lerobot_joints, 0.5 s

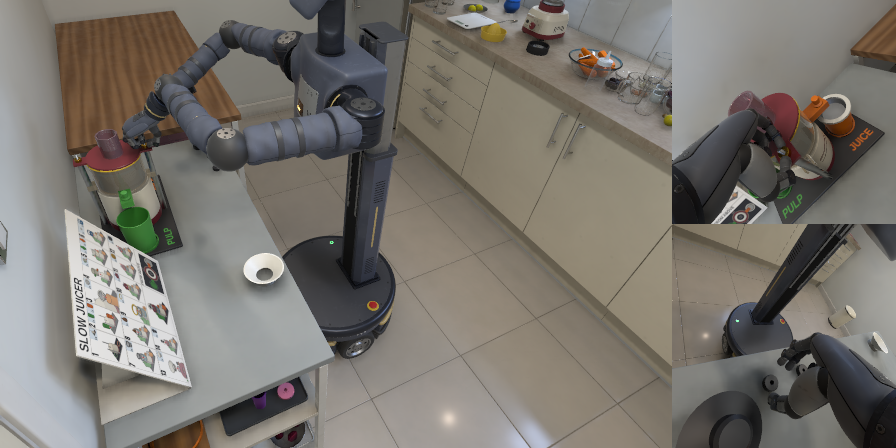R joints 71 73 -97 95 116 -83 -121, 355 -377 791, 0 0 -100, -71 71 0, 42, tips 15 18 124, 23 75 126, 6 75 125, -10 40 66, -21 39 59. L joints 90 2 -87 83 54 -75 72, 568 -142 984, 3 -6 -100, -97 26 -4, 5, tips 17 -33 107, 18 -59 108, 6 -45 62, -10 -43 56, -22 -41 51. Torso joints 657. Base. Camera 560 1033 1718, -34 -63 -69, -90 44 4
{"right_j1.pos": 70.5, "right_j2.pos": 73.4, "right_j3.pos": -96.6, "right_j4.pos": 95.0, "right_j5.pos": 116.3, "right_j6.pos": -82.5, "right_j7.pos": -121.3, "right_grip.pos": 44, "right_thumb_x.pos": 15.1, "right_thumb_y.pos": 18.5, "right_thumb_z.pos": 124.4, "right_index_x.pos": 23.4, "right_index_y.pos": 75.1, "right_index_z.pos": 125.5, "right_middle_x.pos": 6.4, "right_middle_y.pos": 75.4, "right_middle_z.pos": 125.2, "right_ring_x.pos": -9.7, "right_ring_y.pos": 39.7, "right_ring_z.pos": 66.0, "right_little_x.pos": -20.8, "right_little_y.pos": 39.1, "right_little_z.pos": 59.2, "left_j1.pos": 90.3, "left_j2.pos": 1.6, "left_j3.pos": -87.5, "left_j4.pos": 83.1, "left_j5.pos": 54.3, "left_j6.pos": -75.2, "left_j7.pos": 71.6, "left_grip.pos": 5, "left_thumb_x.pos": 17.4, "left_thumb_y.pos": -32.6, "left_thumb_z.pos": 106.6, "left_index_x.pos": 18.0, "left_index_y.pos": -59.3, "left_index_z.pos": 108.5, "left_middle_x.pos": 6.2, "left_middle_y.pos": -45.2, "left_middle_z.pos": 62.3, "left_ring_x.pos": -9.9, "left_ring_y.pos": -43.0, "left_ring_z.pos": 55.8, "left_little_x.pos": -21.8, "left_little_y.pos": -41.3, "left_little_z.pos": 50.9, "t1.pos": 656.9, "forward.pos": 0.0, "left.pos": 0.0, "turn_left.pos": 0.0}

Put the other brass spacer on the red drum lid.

{"right_j1.pos": 66.8, "right_j2.pos": 70.8, "right_j3.pos": -97.3, "right_j4.pos": 92.1, "right_j5.pos": 115.1, "right_j6.pos": -78.7, "right_j7.pos": -123.2, "right_grip.pos": 44, "right_thumb_x.pos": 15.2, "right_thumb_y.pos": 17.9, "right_thumb_z.pos": 124.6, "right_index_x.pos": 23.4, "right_index_y.pos": 75.3, "right_index_z.pos": 125.6, "right_middle_x.pos": 6.4, "right_middle_y.pos": 75.6, "right_middle_z.pos": 125.3, "right_ring_x.pos": -9.7, "right_ring_y.pos": 39.7, "right_ring_z.pos": 65.9, "right_little_x.pos": -20.9, "right_little_y.pos": 38.9, "right_little_z.pos": 58.5, "left_j1.pos": 91.6, "left_j2.pos": 1.5, "left_j3.pos": -86.1, "left_j4.pos": 82.9, "left_j5.pos": 55.6, "left_j6.pos": -76.5, "left_j7.pos": 70.7, "left_grip.pos": 16, "left_thumb_x.pos": 17.3, "left_thumb_y.pos": -23.7, "left_thumb_z.pos": 105.8, "left_index_x.pos": 16.9, "left_index_y.pos": -68.9, "left_index_z.pos": 107.7, "left_middle_x.pos": 6.2, "left_middle_y.pos": -44.2, "left_middle_z.pos": 64.3, "left_ring_x.pos": -9.9, "left_ring_y.pos": -42.0, "left_ring_z.pos": 57.8, "left_little_x.pos": -21.8, "left_little_y.pos": -40.3, "left_little_z.pos": 51.9, "t1.pos": 656.9, "forward.pos": 0.0, "left.pos": 0.0, "turn_left.pos": 0.0}
